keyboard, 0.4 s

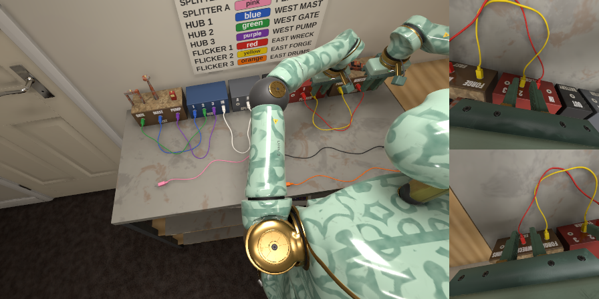R 450 588 572, -1 99 14, -99 0 -12, 24. L 287 605 586, -3 98 21, -99 0 -13, 23. Base. Camera 692, -8 86 51, 100 9 0

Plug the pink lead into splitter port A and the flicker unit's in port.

L> d3 r15 s24
